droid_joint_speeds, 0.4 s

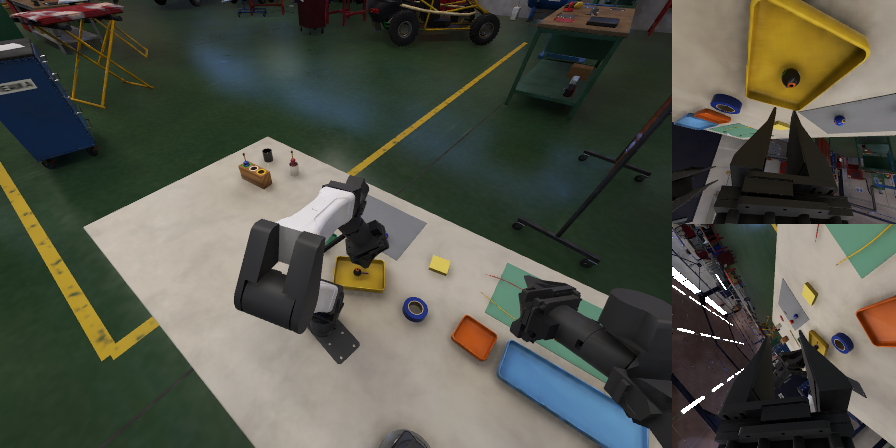R joints 44 -7 130 -6 71 -89, 371 21 172, 38 82 -43, -33 -31 -89, 38. L joints -28 -32 142 56 60 -62, 233 334 62, 42 -34 -84, 62 78 -1, 21. Camera -107 61 647, 46 53 -72, 75 -66 0

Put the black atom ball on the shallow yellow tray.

[0.00, 0.00, 0.00, 0.00, 0.00, 0.00, 0.50, 0.01, -0.57, -0.02, 0.07, 0.00, 0.00, 0.72]
